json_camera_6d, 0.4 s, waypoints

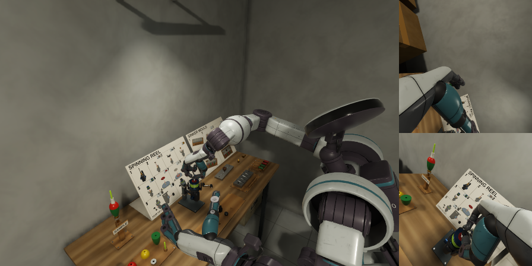R -27 225 1048, 2 91 42, -94 -12 31, 7, tips 24 37 133, 27 75 135, 9 55 85. L -23 194 566, -14 -51 85, 96 -28 -1, 119, tips 21 14 152, 30 -130 154, 6 -130 154. Base. Camera 817, -3 -91 -41
{"right": {"position": [-0.027, 0.225, 1.048], "rotation": [-0.333, 0.399, -0.854, -0.943, -0.120, 0.312], "gripper": 0.007, "thumb": [0.024, 0.037, 0.133], "index": [0.027, 0.075, 0.135], "middle": [0.009, 0.055, 0.085]}, "left": {"position": [-0.023, 0.194, 0.566], "rotation": [-0.245, -0.810, -0.532, 0.959, -0.283, -0.011], "gripper": 0.119, "thumb": [0.021, 0.014, 0.152], "index": [0.030, -0.130, 0.154], "middle": [0.006, -0.130, 0.154]}, "base": [0.000, 0.000, 0.000]}

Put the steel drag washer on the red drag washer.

{"right": {"position": [-0.027, 0.229, 1.049], "rotation": [-0.334, 0.399, -0.854, -0.942, -0.121, 0.311], "gripper": 0.003, "thumb": [0.024, 0.040, 0.132], "index": [0.027, 0.071, 0.134], "middle": [0.009, 0.055, 0.086]}, "left": {"position": [-0.022, 0.193, 0.565], "rotation": [-0.233, -0.812, -0.535, 0.962, -0.272, -0.007], "gripper": 0.119, "thumb": [0.021, 0.013, 0.152], "index": [0.030, -0.130, 0.154], "middle": [0.006, -0.130, 0.154]}, "base": [0.000, 0.000, 0.001]}
